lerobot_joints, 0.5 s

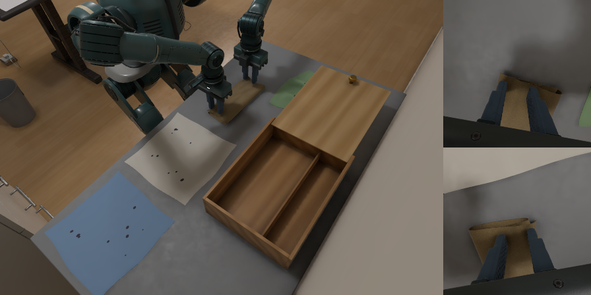R joints 121 22 -127 115 -71 57 170, 379 -82 27, -1 1 -100, -100 5 1, 28. L joints 107 33 -112 115 -82 73 166, 388 106 27, -1 0 -100, 100 -3 -1, 28. Torso joints 256. Base. Camera 851 -591 739, -40 44 -80, 79 61 -6
{"right_j1.pos": 120.6, "right_j2.pos": 22.0, "right_j3.pos": -127.4, "right_j4.pos": 115.0, "right_j5.pos": -70.7, "right_j6.pos": 57.3, "right_j7.pos": 170.3, "right_grip.pos": 26, "left_j1.pos": 106.8, "left_j2.pos": 32.9, "left_j3.pos": -112.4, "left_j4.pos": 114.9, "left_j5.pos": -81.8, "left_j6.pos": 72.8, "left_j7.pos": 166.0, "left_grip.pos": 26, "t1.pos": 256.4, "forward.pos": 0.0, "left.pos": 0.0, "turn_left.pos": 0.0}

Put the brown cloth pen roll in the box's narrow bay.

{"right_j1.pos": 119.9, "right_j2.pos": 21.8, "right_j3.pos": -128.0, "right_j4.pos": 115.0, "right_j5.pos": -71.7, "right_j6.pos": 56.6, "right_j7.pos": 170.7, "right_grip.pos": 26, "left_j1.pos": 106.2, "left_j2.pos": 32.8, "left_j3.pos": -113.0, "left_j4.pos": 115.0, "left_j5.pos": -83.3, "left_j6.pos": 72.1, "left_j7.pos": 166.6, "left_grip.pos": 26, "t1.pos": 256.4, "forward.pos": -0.1, "left.pos": 0.0, "turn_left.pos": 0.0}
